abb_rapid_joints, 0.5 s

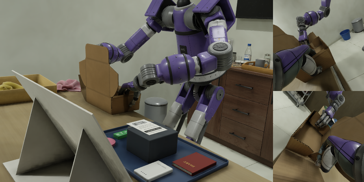R joints 54 30 -36 92 61 -66 -57, 529 -96 46, 29 -4 -96, 14 99 1, 0, tips 17 40 105, 19 54 108, 7 45 62, -10 43 56. L joints 71 47 -69 83 116 -54 -78, 470 122 37, 1 -25 -97, -3 97 -25, 30, tips 16 -39 121, 21 -84 126, 4 -84 125, -13 -83 122. Torso joints 459. Base. Camera 1156 1148 417, -56 -79 -25, -82 57 4
T_ROB_R: MoveAbsJ [54.0,29.9,-36.1,92.4,61.2,-65.9,-56.8], vmax, fine, tool0;
T_ROB_R: g_MoveTo 0.0;
T_ROB_R: Set_thumb [17.3,40.5,105.4];
T_ROB_R: Set_index [18.9,54.3,108.2];
T_ROB_R: Set_middle [6.8,44.7,62.3];
T_ROB_R: Set_ring [-10.0,42.8,55.5];
T_ROB_L: MoveAbsJ [71.3,47.5,-69.2,83.4,116.0,-53.5,-77.7], vmax, fine, tool0;
T_ROB_L: g_MoveTo 29.9;
T_ROB_L: Set_thumb [16.2,-39.5,121.3];
T_ROB_L: Set_index [20.8,-84.3,125.8];
T_ROB_L: Set_middle [3.7,-84.4,124.9];
T_ROB_L: Set_ring [-12.6,-83.1,121.5];
Set_torso [459.4];
Set_base [0.0,0.0,0.0];

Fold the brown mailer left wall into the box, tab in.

T_ROB_R: MoveAbsJ [54.0,29.9,-36.2,92.2,61.0,-65.9,-56.8], vmax, fine, tool0;
T_ROB_R: Set_thumb [21.3,62.4,88.4];
T_ROB_R: Set_index [23.8,33.3,92.0];
T_ROB_R: Set_ring [-9.9,42.8,55.5];
T_ROB_L: MoveAbsJ [69.8,47.5,-67.7,82.7,118.2,-53.4,-80.1], vmax, fine, tool0;
T_ROB_L: g_MoveTo 14.5;
T_ROB_L: Set_thumb [19.3,-68.7,105.3];
T_ROB_L: Set_index [20.1,-59.8,121.8];
T_ROB_L: Set_middle [3.9,-74.3,123.0];
T_ROB_L: Set_ring [-12.5,-77.4,120.8];
Set_base [-0.1,0.0,0.0];
